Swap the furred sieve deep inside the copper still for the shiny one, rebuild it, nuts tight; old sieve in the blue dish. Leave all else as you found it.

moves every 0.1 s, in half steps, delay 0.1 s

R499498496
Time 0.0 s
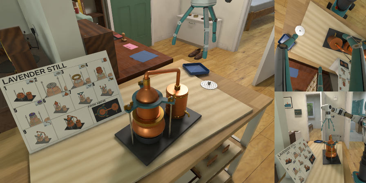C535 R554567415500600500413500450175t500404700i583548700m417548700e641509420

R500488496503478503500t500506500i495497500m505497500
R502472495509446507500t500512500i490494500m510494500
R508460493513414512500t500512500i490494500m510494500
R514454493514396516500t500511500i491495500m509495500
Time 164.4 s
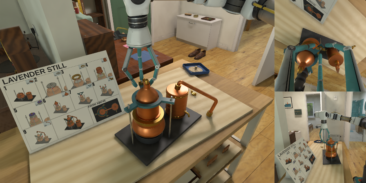C535 R497587386501600499590500543042t500473700i523514700m476513700e582523409

R499498498501518502500
hold
R501498497500502500500
hold
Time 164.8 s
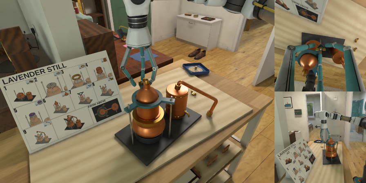C535 R497587386500600500593500536042t500473700i523514700m476513700e582523409

hold
Rt500506500i495497500m505497500
Rt500512500i490494500m510494500
Rt500513500i489493500m511494500
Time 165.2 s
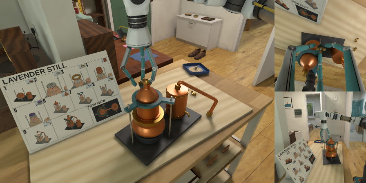C535 R497587386500600500593500536025t500482700i516510700m483509700e582523409

Rt500503499i497498499m503499499
Rt500507498i492495497m508496497
Rt500508497i490494496m509495497
R500498496500522500500t500509498i490494497m510494497
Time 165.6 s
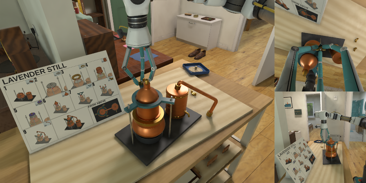C535 R497587386500600500594500535013t500487699i512506698m489506698e582523409

R500498496500562500500t500507498
R500496496500602500500t500508497i489494496m510495496
R500496496500624500500t500508497i486495495m511493496
R500498496500630500500t500506498i486498496m508493497
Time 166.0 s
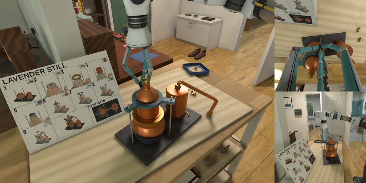C535 R497587386500600499600500490011t500489698i513504698m491507698e582522409

R501498497500632500500i485499496m507493497
R500498496502632499500t500507498i484499496e508484497
R500496496502632499500t500509497i482498495m509492496
R500496496500632500500t500510497i481498494m511491495
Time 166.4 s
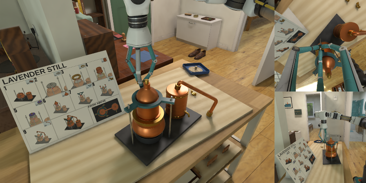C535 R497587387500600500558500419011t500489698i512503699m491506698e583519408

R500498494500634500500t500511496i480499493m512490494
R500498494500610500500i480501493
R500496494500570500500i480503494m511487494
Ri480505495m512486494
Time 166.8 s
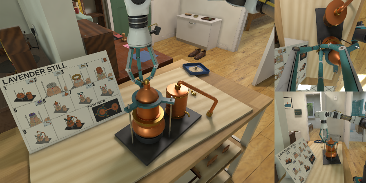C535 R497587387500600500507500400010t500490698i511500697m491508698e583518408

Ri480507495m512485494
Rm511485494
Rt500509497m511484493
Rt500507498i489500497m509489495
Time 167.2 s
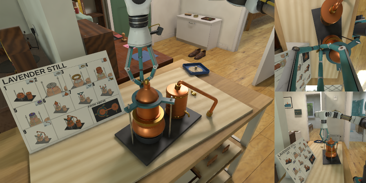C535 R497587387500600500503500400010t500490698i511499697m490508699e583517408

Rt500502499i495502499m503496498
Rt500499500i500501500m500501500
Ri501502500m499501500
R498492494t500499499i501503500m498501500
R504472499500496500500t500499499i501504500m497501500
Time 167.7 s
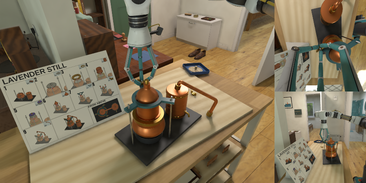C535 R497587387500600500503500400014t500487698i513498697m489509698e583517408

R514452510500492500500t500495500i505507500m494503500
R541450540500476500500t500488502i511514502m489505501e550484509
R567464573500458500500t500488502i510513502
R590480599500436500500i505507501m494502501
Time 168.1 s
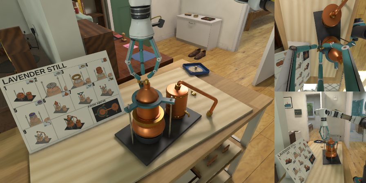C535 R502580392500600500514500401037t500476699i523511699m479513699e589515409

R599488606500422500500
R600494608502418499500t500499500
R599498606502420499500m499500500
R596510605501422497500
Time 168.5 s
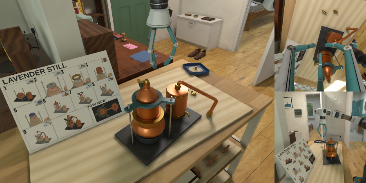C535 R518579410499600499555500417041t500473699i524513699m477514700e607519413

R595522601501422497500e586528509
R589544597502420499500
R582564589502418499500
R571590576500412500500
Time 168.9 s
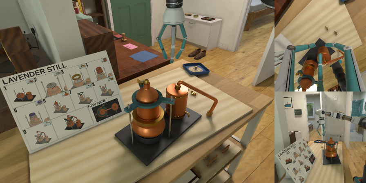C535 R535587429500600500589500455042t500473699i524513699m476514700e621525414

R560610563500406500500i500501500
R545624547502404499500
R536632534502406499500
R523638521502410499500e520552501
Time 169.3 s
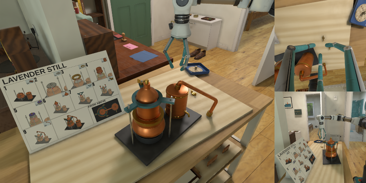C535 R543608437501600500600499507042t500473699i524514699m476514700e628535414

R516636513500418500500e513552501
R509618507501434502500e503542501
R505592502501450502500
R502554499501470502500
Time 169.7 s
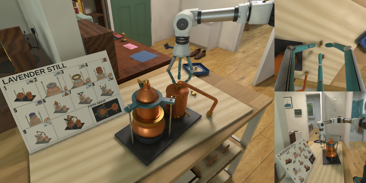C535 R545626439501600499591500541042t500473699i524514699m476514700e629542414

hold
hold
hold
hold
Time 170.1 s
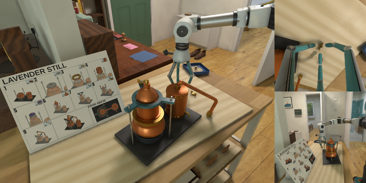C535 R545630439500600500588500547042t500473699i524514699m476514700e629543414

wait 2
R500512500502496499500
R501526502502490499500
R501538502
R500536500
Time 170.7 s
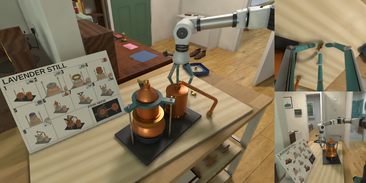C535 R545633440501600500587499550042t500473699i524514699m476514700e629544415

R501524497
hold
hold
hold
